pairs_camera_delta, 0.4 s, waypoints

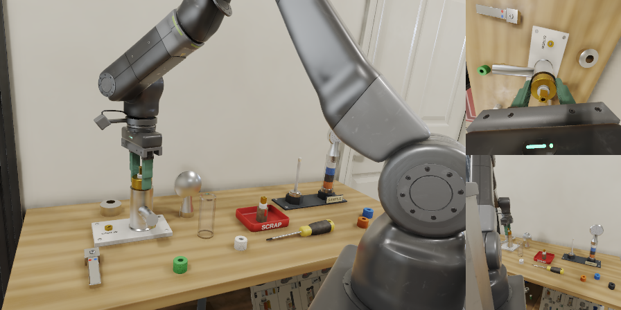R -217 60 788, -8 96 26, -66 -25 71, 46. Base. Camera 415, 8 -96 -26

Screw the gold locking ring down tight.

position x=+1 y=-1 z=+1 rotation rx=-4.8 ry=+53.9 rz=+14.9 grip=-10 | base forward=+0 left=+0 turn_left=+0.0
